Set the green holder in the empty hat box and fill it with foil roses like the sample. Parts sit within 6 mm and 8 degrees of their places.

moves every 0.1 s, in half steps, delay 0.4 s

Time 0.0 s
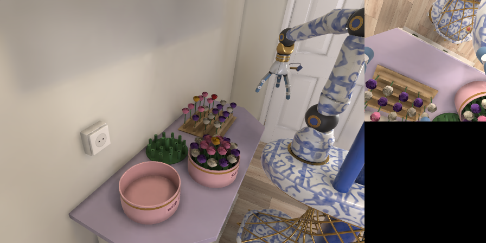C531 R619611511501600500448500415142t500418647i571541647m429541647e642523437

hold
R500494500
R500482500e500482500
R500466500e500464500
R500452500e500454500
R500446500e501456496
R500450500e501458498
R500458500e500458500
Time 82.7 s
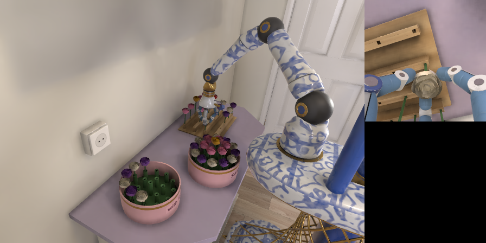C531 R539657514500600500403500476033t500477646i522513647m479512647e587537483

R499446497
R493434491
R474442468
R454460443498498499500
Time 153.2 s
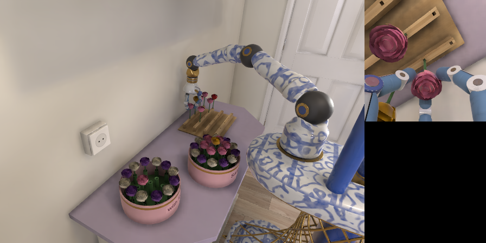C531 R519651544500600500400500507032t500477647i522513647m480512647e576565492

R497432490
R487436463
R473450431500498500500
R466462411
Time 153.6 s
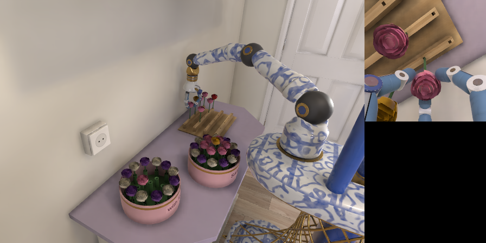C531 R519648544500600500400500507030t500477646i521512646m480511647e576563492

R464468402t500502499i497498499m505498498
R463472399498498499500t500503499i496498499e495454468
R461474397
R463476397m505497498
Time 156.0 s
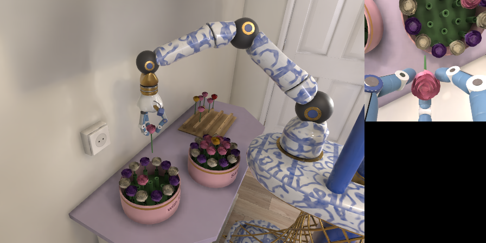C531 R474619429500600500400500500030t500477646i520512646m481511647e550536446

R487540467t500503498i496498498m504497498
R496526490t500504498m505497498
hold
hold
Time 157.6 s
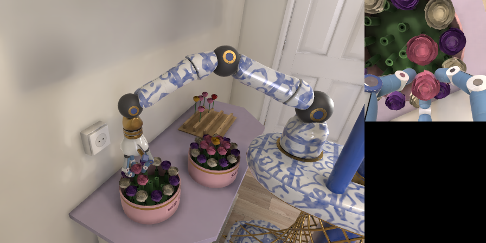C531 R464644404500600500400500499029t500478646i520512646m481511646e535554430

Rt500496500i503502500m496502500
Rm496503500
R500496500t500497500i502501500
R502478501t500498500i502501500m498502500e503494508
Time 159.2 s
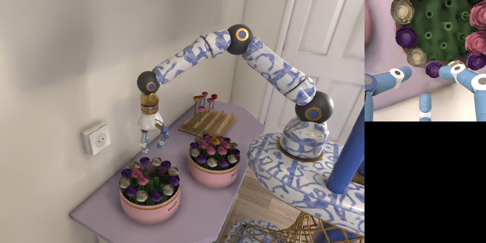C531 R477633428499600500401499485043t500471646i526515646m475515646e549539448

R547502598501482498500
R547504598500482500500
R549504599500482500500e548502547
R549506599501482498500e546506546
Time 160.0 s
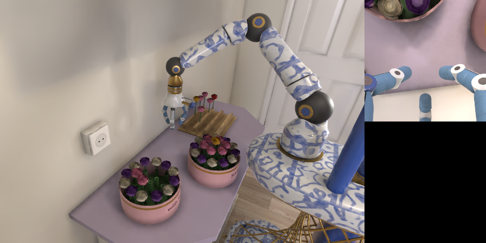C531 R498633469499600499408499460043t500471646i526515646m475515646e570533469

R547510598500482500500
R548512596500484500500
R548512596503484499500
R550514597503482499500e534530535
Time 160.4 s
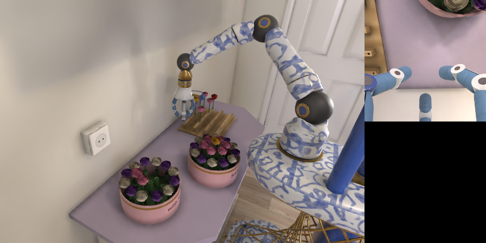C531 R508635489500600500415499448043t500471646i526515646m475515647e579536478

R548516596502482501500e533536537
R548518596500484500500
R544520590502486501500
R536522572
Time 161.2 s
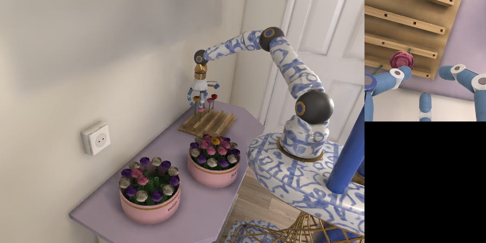C531 R529641530500600499430499428043t500471646i526515646m475515647e593548492

hold
hold
hold
R503514499
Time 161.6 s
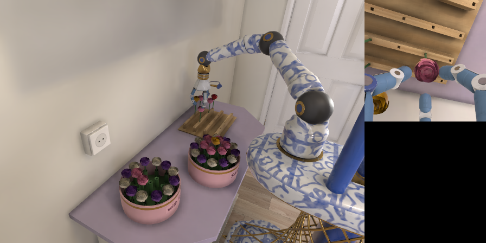C531 R532644537500600499431499428043t500471646i526515646m475515646e594552494

R503528497
R503534497
R501530498t500502500i498499500m502499500
R500520500t500504500i494496500m504497500
R502510501i495497500
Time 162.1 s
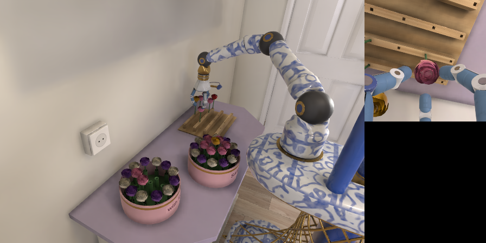C531 R532644537500600500431500428043t500471646i526515646m475515647e594552494

R502504501t500504500m504497500
Rt500504500i496498500m504498500
Rt500504500m501499500
Rt500501499i497498498m504498498
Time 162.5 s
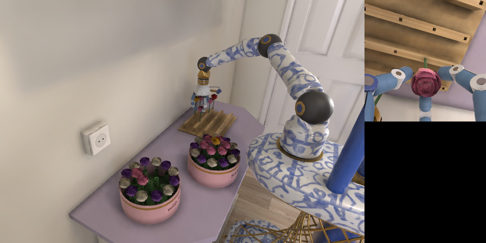C531 R533651536500600500431500428038t500473646i523513646m477514647e594555495

R501498498t500503498i495497497m506497497
R500484500
R498464499t500503499i496498499
R499442497e507476492
R495428491m504497499e510468487
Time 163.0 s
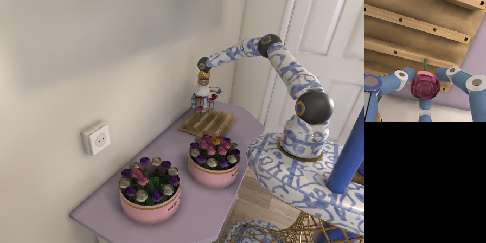C531 R533651536500600500431500428032t500476647i521512647m478512647e594555495

R483430467e502460479
R469442438498498499500e493456474
R458454417e486456471
R453462406e480458468
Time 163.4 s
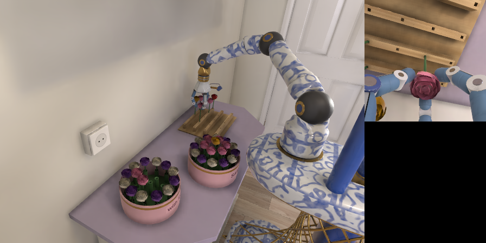C531 R533644536500600500431500428031t500476646i520511646m480512646e595551494

R450468403500498500500e476464467
R449472400e474470468
R451476401498498499500
R451478401498498499500
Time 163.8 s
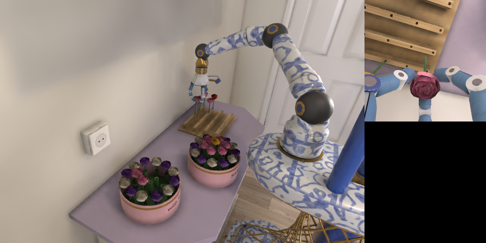C531 R527632525500600500431500427031t500476646i520511646m480511646e594542489

R451480401498498499500
R449482400498498499500
R449482400
R449484400500498500500e460494471
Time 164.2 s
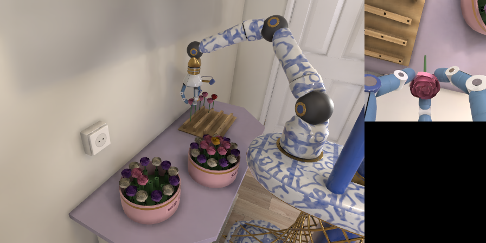C531 R516626504500600500432500426031t500476646i520511646m480511646e589535482

R450486398500496500500
R450488398
R449488400
R451490401497498501500
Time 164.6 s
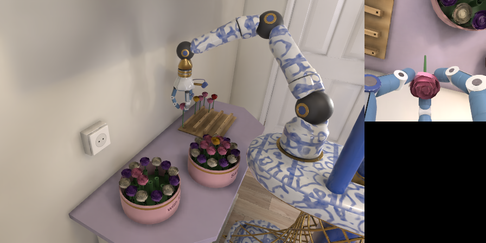C531 R505622484500600500433500426030t500476646i520511646m480511646e580531474

R451492401
R450494398500498500500e446516462
R450496398500498500500
R450500398500498500500
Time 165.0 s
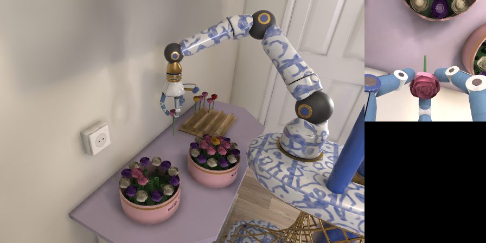C531 R494619462501600501434501425030t500476646i520511646m480511646e570531467

R449504400499498502500
R449508400499496502500
R454518409
R461528420
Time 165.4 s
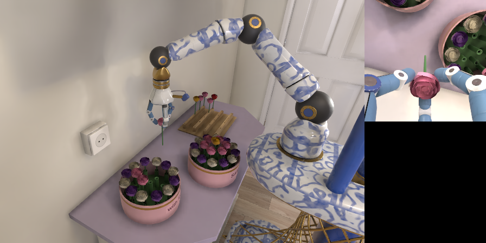C531 R483618441501600500436501424030t500476646i520511646m480511646e559534458

R477540450
R491544479e483526495
R498528495
R500510500
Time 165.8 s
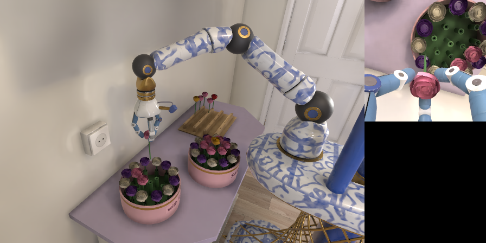C531 R473620421501600500437501422030t500476646i520511646m480511646e547540446

hold
hold
R499520502
R497544501
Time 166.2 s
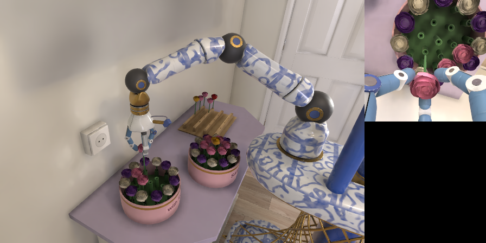C531 R469628414500600500437500422030t500476646i520511646m480511646e542546443

R497556501
R499556502
R502558501
R503556499i498498499m503499499
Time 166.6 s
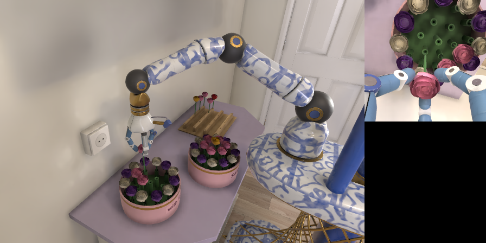C531 R469629414500600500437500422030t500476646i520511646m480511646e542546443

R502540501t500501500i499499500m501500500
R502520501t500499500i501500500m499500500
R500506500t500498500i501501500m499501500
R500502500t500498500i502501500m498501500
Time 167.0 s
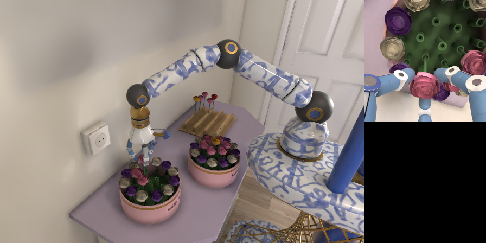C531 R469641414500600500437500422030t500476646i520511646m480511646e539552443

Rt500497500i502502500m498501500
Rt500497500i504502500m496502500
Ri504503500m496502500
Rt500498500m497502500
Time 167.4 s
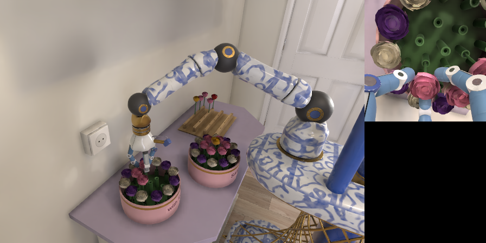C531 R469647414500600500437500422032t500475646i521511646m479512646e538554443

R500484500
R502462501
R510452519500502500500e519474518
R524454548500506500500
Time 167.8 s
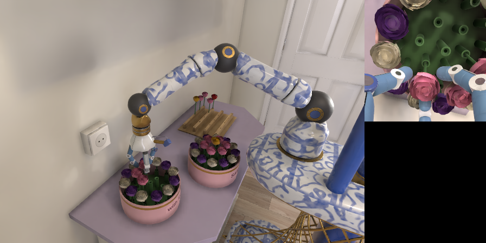C531 R469647414500600500437500422040t500472646i524513646m476513646e538554443

R538466578500510500500
R547476592500514500500
R551486600501516498500
R551492604501518498500e553472556
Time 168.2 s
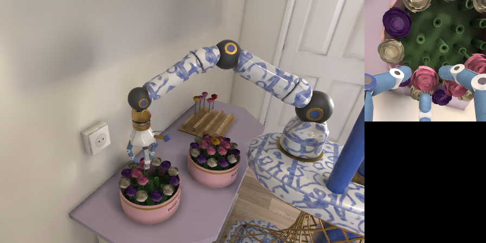C531 R470641415500600500437500423043t500471646i526515646m474515647e540551445

R551496604501518498500
R553500605498518499500
R552502602500518500500
R552502602501520498500
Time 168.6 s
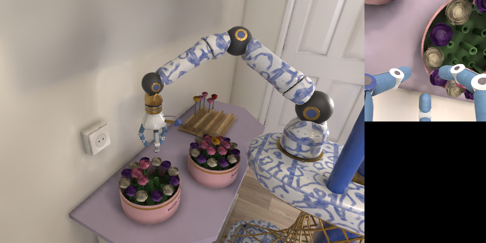C531 R479636433500600500430500429043t500470646i526515646m474515647e551541455

R552502602501520498500e549492539
R553504605501518498500e550498541
R552506602500518500500
R552506602500518500500
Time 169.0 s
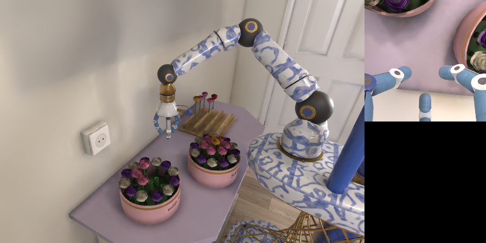C531 R489636452500600499422499437043t500470646i526515646m474515647e562537466

R552506602500518500500
R552506602501518498500
R552508602501518498500
R552508602502518501500
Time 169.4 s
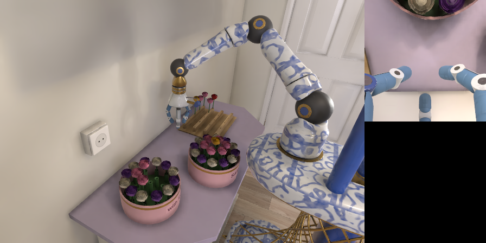C531 R502637477500600500413500450043t500470646i526515646m474515647e573535474

R552510602502518501500e537520532
R552510602502518501500e534524533
R550510602500518500500e529526531
R551510600501518498500e523530529
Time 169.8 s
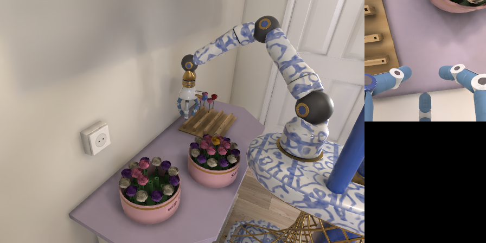C531 R513638498500600499407500462043t500470646i526515646m474515647e581536480

R545510587503512499500
R537508569
R522504543502502501500
R508502518
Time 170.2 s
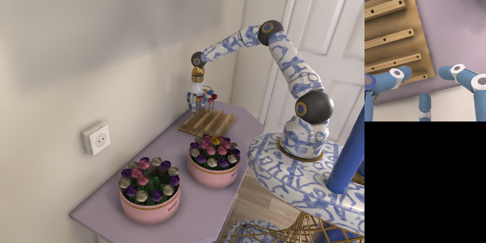C531 R523640517500600500404499473043t500470646i526515646m474515647e589541487

R501500503
hold
hold
hold
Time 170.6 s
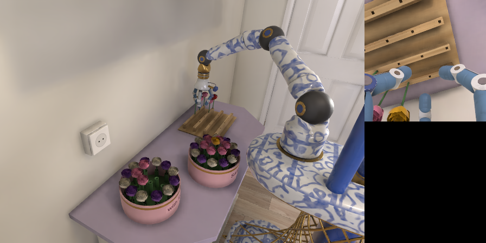C531 R533642534500600500402500481043t500470646i526515646m474515647e592546491

B500499500
B500492500
B501480500
B502468500
B502458500
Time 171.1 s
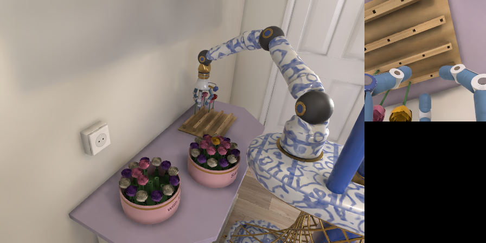C531 R533642535500600500402500481043t500470646i526515646m474515647e592546491

B502453500
B502452500
B502456500
B501463501
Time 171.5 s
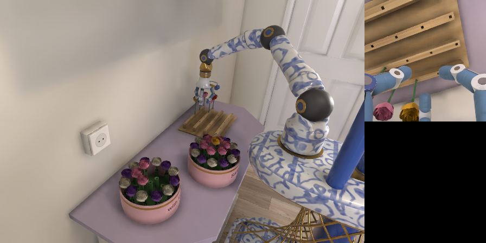C531 R536642541500600500402500481043t500470646i526515646m474515647e596546497

B501474501
B501486500
hold
hold
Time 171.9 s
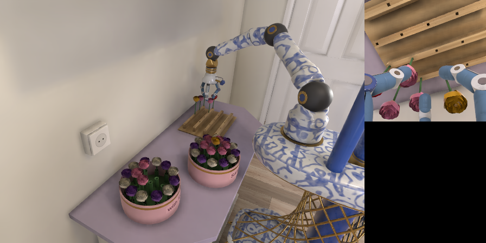C531 R545642557500600500402500481043t500470646i526515646m474515647e605546515

hold
hold
R500518500
R501536498
